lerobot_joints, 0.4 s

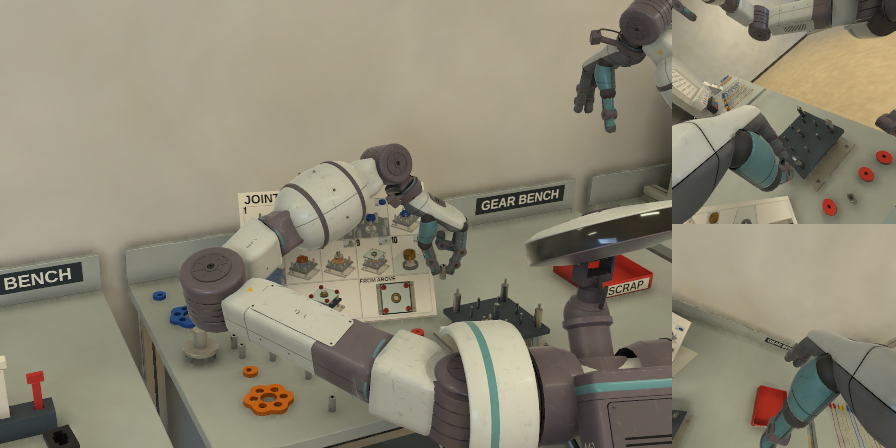R joints 149 41 -56 92 -102 113 -135, 720 -221 458, 0 0 -100, 100 0 0, 119, tips 21 -13 152, 30 130 154, 6 130 155. L joints 134 53 -76 110 123 -73 -35, 639 106 163, 0 -5 -100, 6 100 -5, 0, tips 21 -44 153, 24 -73 155, 9 -55 80. Torso joints 246. Base. Camera -961 575 959, 91 -14 -39, -14 -99 2
{"right_j1.pos": 148.9, "right_j2.pos": 41.3, "right_j3.pos": -56.1, "right_j4.pos": 92.3, "right_j5.pos": -102.2, "right_j6.pos": 113.2, "right_j7.pos": -135.3, "right_grip.pos": 100, "right_thumb_x.pos": 21.3, "right_thumb_y.pos": -13.5, "right_thumb_z.pos": 151.9, "right_index_x.pos": 30.0, "right_index_y.pos": 129.6, "right_index_z.pos": 153.6, "right_middle_x.pos": 5.7, "right_middle_y.pos": 130.2, "right_middle_z.pos": 154.5, "left_j1.pos": 134.4, "left_j2.pos": 53.1, "left_j3.pos": -76.0, "left_j4.pos": 109.8, "left_j5.pos": 122.8, "left_j6.pos": -73.4, "left_j7.pos": -34.5, "left_grip.pos": 0, "left_thumb_x.pos": 21.3, "left_thumb_y.pos": -43.9, "left_thumb_z.pos": 153.2, "left_index_x.pos": 24.0, "left_index_y.pos": -73.0, "left_index_z.pos": 154.9, "left_middle_x.pos": 8.7, "left_middle_y.pos": -55.3, "left_middle_z.pos": 80.5, "t1.pos": 245.7, "forward.pos": 0.0, "left.pos": 0.0, "turn_left.pos": 0.0}

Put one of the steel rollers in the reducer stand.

{"right_j1.pos": 148.9, "right_j2.pos": 41.3, "right_j3.pos": -56.0, "right_j4.pos": 92.4, "right_j5.pos": -102.2, "right_j6.pos": 113.1, "right_j7.pos": -135.2, "right_grip.pos": 100, "right_thumb_x.pos": 21.3, "right_thumb_y.pos": -13.4, "right_thumb_z.pos": 152.0, "right_index_x.pos": 30.0, "right_index_y.pos": 129.5, "right_index_z.pos": 153.6, "right_middle_x.pos": 5.7, "right_middle_y.pos": 130.2, "right_middle_z.pos": 154.5, "left_j1.pos": 133.7, "left_j2.pos": 39.3, "left_j3.pos": -76.3, "left_j4.pos": 104.2, "left_j5.pos": 124.4, "left_j6.pos": -74.6, "left_j7.pos": -40.1, "left_grip.pos": 0, "left_thumb_x.pos": 22.1, "left_thumb_y.pos": -50.1, "left_thumb_z.pos": 151.3, "left_index_x.pos": 24.4, "left_index_y.pos": -67.8, "left_index_z.pos": 153.4, "left_middle_x.pos": 8.6, "left_middle_y.pos": -54.7, "left_middle_z.pos": 81.1, "t1.pos": 246.3, "forward.pos": -0.1, "left.pos": 0.2, "turn_left.pos": 0.0}
